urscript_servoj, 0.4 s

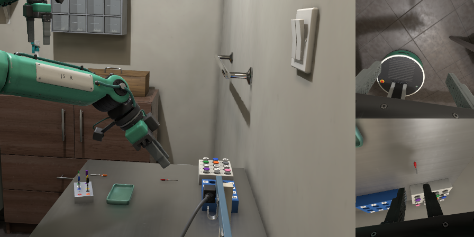R joints 75 87 -89 88 61 -45 -124, 583 -732 62, 54 -33 -78, 61 79 9, 29. L joints 102 6 -77 78 -81 106 -105, 574 -71 306, 0 0 -100, 0 -100 0, 110. Torso joints 586. Camera -43 -1442 392, 67 71 -23, 74 -68 4
servoj([1.3118, 1.5216, -1.5562, 1.5421, 1.0585, -0.7890, -2.1675]) # right
rq_move(188) # right
servoj([1.7805, 0.0989, -1.3504, 1.3675, -1.4097, 1.8446, -1.8280]) # left
rq_move(0) # left
set_torso([0.586])

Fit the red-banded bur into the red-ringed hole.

servoj([1.2576, 1.4780, -1.5855, 1.5539, 0.7908, -0.7414, -1.9874]) # right
servoj([1.7808, 0.0992, -1.3502, 1.3687, -1.4094, 1.8446, -1.8269]) # left
